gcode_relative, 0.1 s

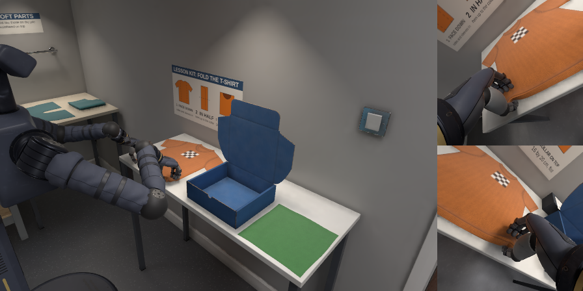R 538 -146 835, 3 0 -100, 100 -1 3, 32, tips 15 25 124, 22 72 125, 4 72 125, -12 70 122, -28 73 109. L 541 89 835, 4 0 -100, -100 1 -4, 31, tips 15 -25 124, 21 -71 126, 4 -70 125, -12 -71 122, -28 -73 110. Base. Camera -116 -1074 1549, 65 62 -44, 69 -72 1

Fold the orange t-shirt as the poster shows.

T1 G91 G1 X-0.3 Y0.1 Z0.6 A0.0 B0.0 C0.0 S20.2
T1 M100 (thumb) 0.4 9.4 -2.4
T1 M100 (index) -0.5 -3.5 -1.4
T1 M100 (middle) 0.0 -1.5 -0.9
T1 M100 (ring) 0.0 -1.0 0.0
T1 M100 (little) 0.0 -1.0 0.0
T2 G91 G1 X0.0 Y0.0 Z0.0 A0.0 B0.0 C0.0 S22.3
T2 M100 (thumb) 0.3 -6.4 -1.5
T2 M100 (index) -0.4 2.9 -0.5
T2 M100 (middle) 0.0 2.0 -0.7
T2 M100 (ring) 0.0 1.0 0.0
T2 M100 (little) 0.0 1.0 0.0
